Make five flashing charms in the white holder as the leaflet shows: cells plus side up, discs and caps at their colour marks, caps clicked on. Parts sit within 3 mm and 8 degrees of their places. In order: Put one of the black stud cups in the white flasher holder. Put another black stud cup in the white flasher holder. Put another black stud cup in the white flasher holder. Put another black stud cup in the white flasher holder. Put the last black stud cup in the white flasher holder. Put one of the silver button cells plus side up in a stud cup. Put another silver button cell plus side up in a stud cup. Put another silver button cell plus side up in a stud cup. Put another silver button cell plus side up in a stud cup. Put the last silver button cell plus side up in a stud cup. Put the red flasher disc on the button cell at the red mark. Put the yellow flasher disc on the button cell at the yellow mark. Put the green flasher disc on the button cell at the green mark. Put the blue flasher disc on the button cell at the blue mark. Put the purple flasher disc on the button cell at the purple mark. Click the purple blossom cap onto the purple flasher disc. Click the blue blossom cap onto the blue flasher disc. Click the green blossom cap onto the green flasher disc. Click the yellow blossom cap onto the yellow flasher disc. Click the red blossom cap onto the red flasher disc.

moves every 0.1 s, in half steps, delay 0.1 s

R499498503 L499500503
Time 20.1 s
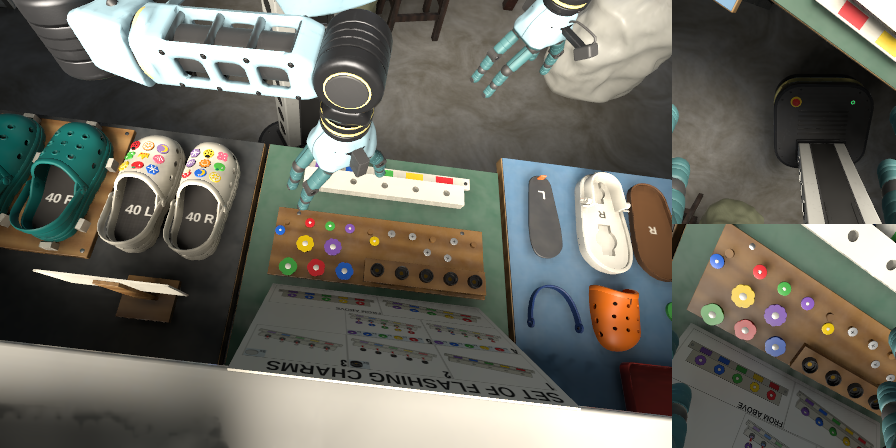C569 R506619310500600500590500544112t519434631i519566631m481566631r481434631e433575332 L586619367500600500410500456111t519566631i519434631m481434631r481566631e627577430

B500499496
B500497487
R498500501 L498498501 B499493473
B499490459
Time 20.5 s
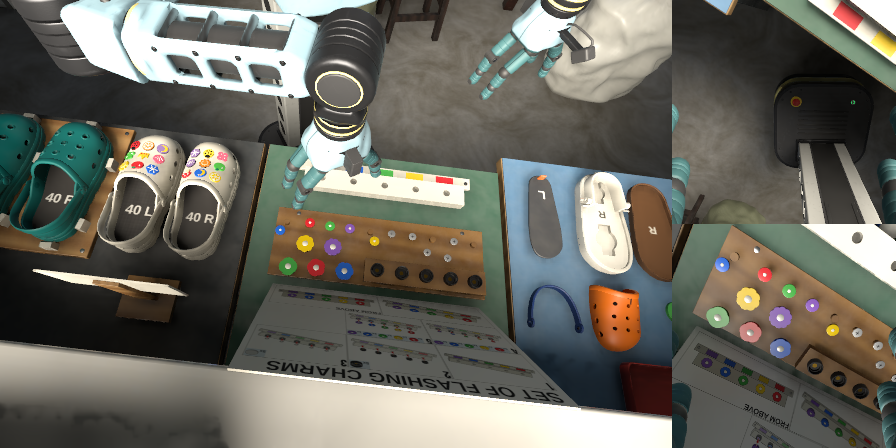C569 R503618310499600500591500542112t519434631i519566631m481566631r481434631e431575333 L584619365500600500409500458111t519566631i519434631m481434631r481566631e627577428

B499487447
B499485437
B498483430
B497481424
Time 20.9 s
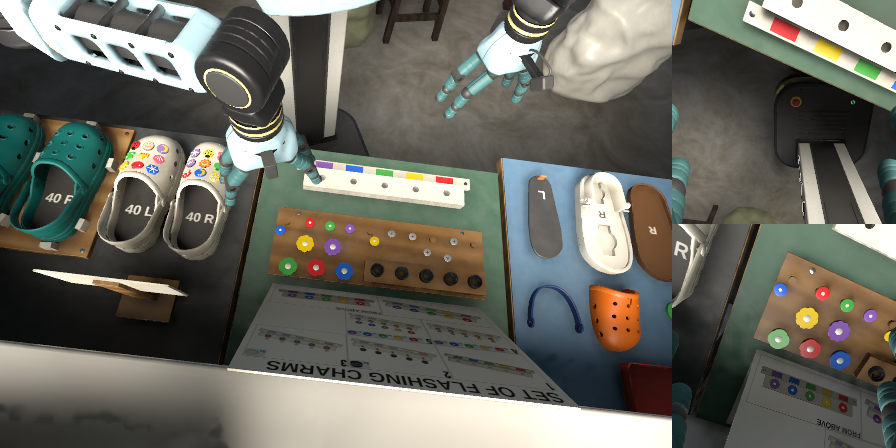C569 R477619309500600500596500527112t519434631i519566631m481566631r481434631e412575342 L565619350500600500404500473111t519566631i519434631m481434631r481566631e619577408

B497480421
B498481421
B498482424
B498483429
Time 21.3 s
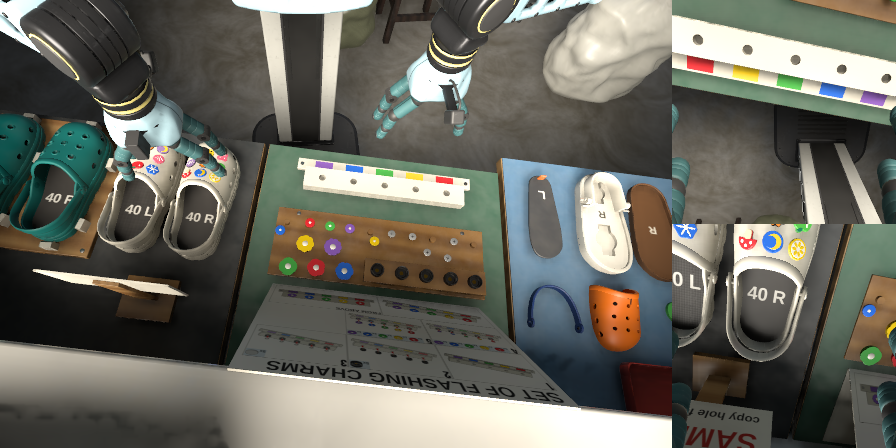C569 R445619315500600500600500508112t519434631i519566631m481566631r481434631e386575362 L540619338500600500400500492111t519566631i519434631m481434631r481566631e602577381

B498484437
B499487447
B499490458
B499493471
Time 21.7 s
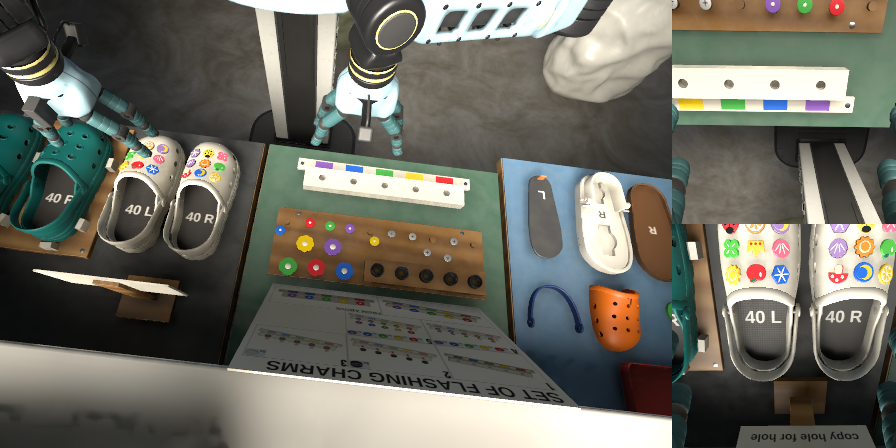C569 R414619326500600500599500488112t519434631i519566631m481566631r481434631e368575383 L512619330500600500401500512111t519566631i519434631m481434631r481566631e584577361

B500496486
hold
hold
hold
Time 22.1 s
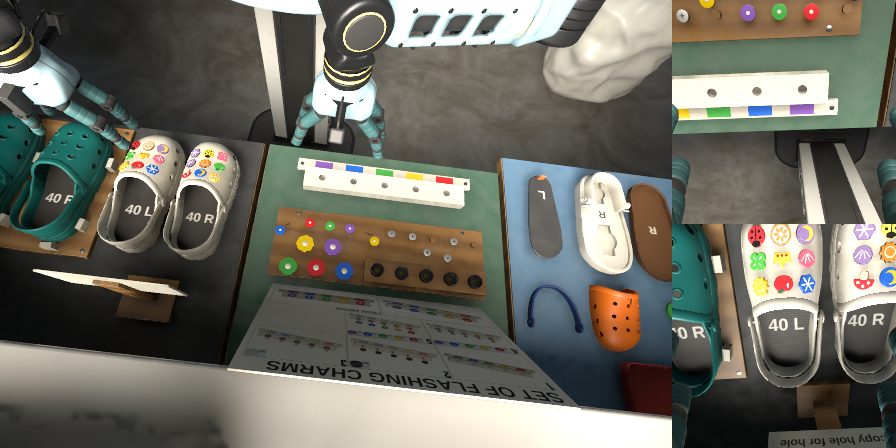C569 R409619329500600500599500484112t519434631i519566631m481566631r481434631e363575389 L507619329500600500401500516111t519566631i519434631m481434631r481566631e578577356

hold
hold
hold
hold
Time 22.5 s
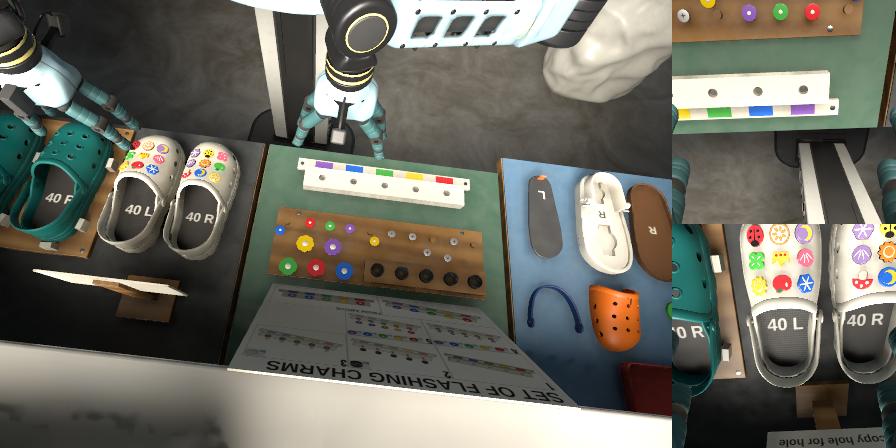C569 R409619329500600500599500484112t519434631i519566631m481566631r481434631e363575389 L507619329500600500401500516111t519566631i519434631m481434631r481566631e578577356

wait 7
L505508492496500500500t500492500i500508500m500508500r500492500
L510516482494500501500t500488500i500512500m500512500r500488500
L516524469489500502500t500489500i500511500m500511500r500488500
L520528463487498501500t500489500i500511500m500511500r500489500
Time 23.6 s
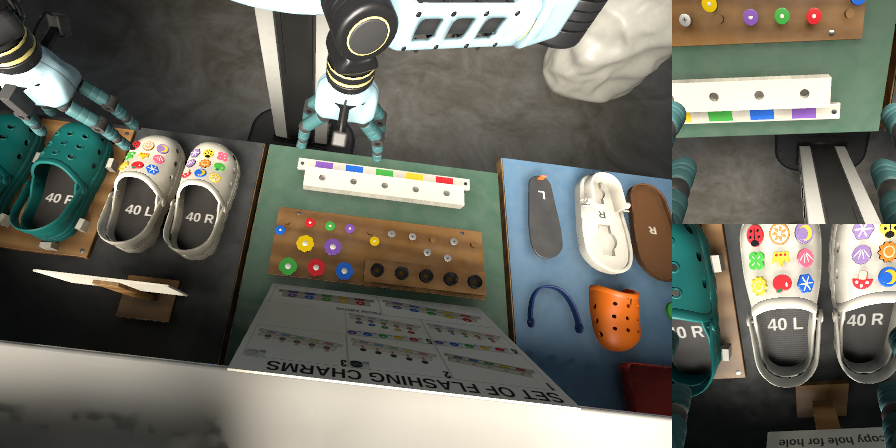C569 R409619329500600500599500484112t519434631i519566631m481566631r481434631e363575389 L508620327500600499401500516102t519559631i519440632m481440632r481560631e578577356

L522532459485498502500t500489499i500511500m500511500r500489500
L523534456483498503500t500489495i500511497m500511497r500489496
L524536451480498502500t500488487i500511491m500511491r500489490
L525540448480498502500t500484483i500514485m500514485r500485484
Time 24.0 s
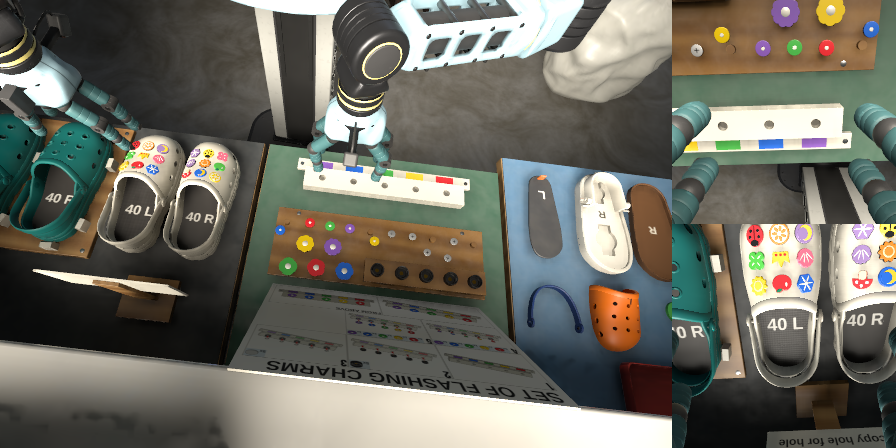C569 R409619329500600500599500484112t519434631i519566631m481566631r481434631e363575389 L511626320499600491401500515074t519544630i519454631m481454631r481546631e581580358

L527542444480498502500t500487486i500515484m500515484r500485484
L527544444480498502500t500490490i500512487m500512487r500488488
L529546443480500502500t500493494i500509490m500509490r500491491
L529546443480498502500t500498497i500507494m500507494r500494495
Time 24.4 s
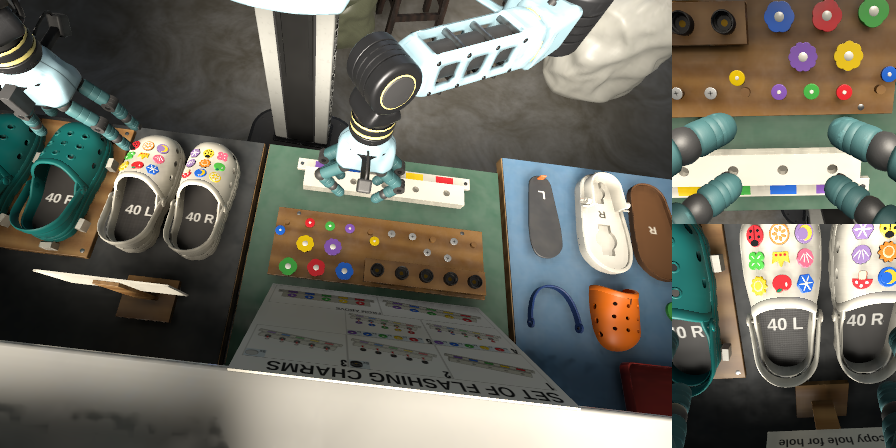C569 R409619329500600500599500484112t519434631i519566631m481566631r481434631e363575389 L515633310497598481401500514040t519527612i519471615m481471615r481529614e583583359

L528548441480498502500t500498499i500502498m500502498r500498498
L528550441483498503500r500501500
L529550443485498502500t500496498i500503498m500503498r500497498
L527550444t500499500i500501499m500501499r500499499
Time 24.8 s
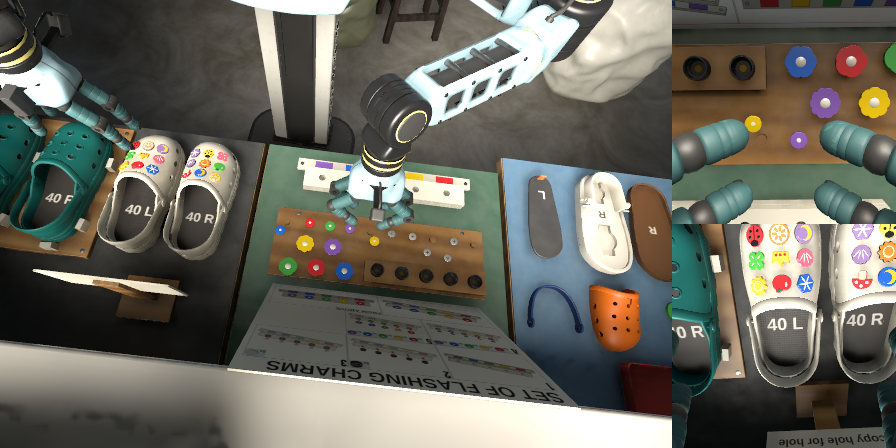C569 R409619329500600500599500484112t519434631i519566631m481566631r481434631e363575389 L520641300496596471401500513031t519523609i519476610m481476610r481524610e584587361

L526548447491498501500t500498499i500505497m500505497r500494497
L524548451t500501501i500500501m500500501r500500501
L523546453
L521546457r500502501
